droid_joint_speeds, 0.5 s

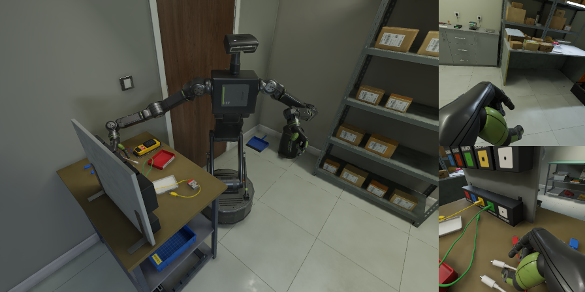R joints -7 58 44 34 96 -82 -42, 281 -675 51, 22 59 -77, 94 -35 0, 13, tips 15 27 125, 15 66 126, 6 43 75, -10 40 66, -21 39 59. L joints 22 61 -22 134 25 -79 115, 484 270 241, 55 -45 -70, -63 -77 0, 19, tips 15 -23 124, 15 -71 125, 7 -44 74, -10 -40 66, -22 -39 59. Torso joints 457. Base. Camera 1308 -200 909, -80 8 -60, 7 100 3

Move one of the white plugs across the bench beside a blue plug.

[0.02, 0.00, -0.01, -0.02, -0.01, 0.00, -0.01, 0.87, 0.000, 0.000, 0.000, 0.000, 0.000, 0.000, 0.000, 0.000, 0.000, 0.000, 0.000, 0.000, 0.000, 0.000, 0.000, 0.00, 0.00, 0.00, 0.00, 0.00, 0.00, 0.00, 0.80, 0.000, 0.000, 0.000, 0.000, 0.000, 0.000, 0.000, 0.000, 0.000, 0.000, 0.000, 0.000, 0.000, 0.000, 0.000, 0.000, 0.000, 0.000, 0.000]
